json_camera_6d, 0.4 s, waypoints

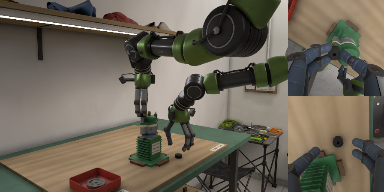R 130 183 973, -1 99 13, 67 10 -73, 60, tips 0 -39 145, 12 38 147, -12 38 147. L -4 57 906, -1 99 10, 17 -10 98, 13, tips 0 15 143, 12 -16 145, -12 -15 145. Base. Camera 366, 0 -99 -12
{"right": {"position": [0.130, 0.183, 0.973], "rotation": [0.739, -0.080, 0.669, 0.674, 0.097, -0.733], "gripper": 0.060, "thumb": [0.000, -0.039, 0.145], "index": [0.012, 0.038, 0.147], "middle": [-0.012, 0.038, 0.147]}, "left": {"position": [-0.004, 0.057, 0.906], "rotation": [-0.986, -0.027, 0.165, 0.167, -0.101, 0.981], "gripper": 0.013, "thumb": [0.000, 0.015, 0.143], "index": [0.012, -0.016, 0.145], "middle": [-0.012, -0.015, 0.145]}, "base": [0.000, 0.000, 0.000]}

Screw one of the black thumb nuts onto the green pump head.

{"right": {"position": [0.130, 0.183, 0.972], "rotation": [0.739, -0.080, 0.669, 0.674, 0.097, -0.733], "gripper": 0.060, "thumb": [0.000, -0.039, 0.145], "index": [0.012, 0.039, 0.147], "middle": [-0.012, 0.038, 0.147]}, "left": {"position": [-0.003, 0.055, 0.904], "rotation": [-0.264, -0.127, 0.956, 0.963, 0.014, 0.268], "gripper": 0.000, "thumb": [0.000, -0.020, 0.120], "index": [0.012, 0.014, 0.130], "middle": [-0.012, 0.013, 0.131]}, "base": [0.000, -0.001, 0.000]}
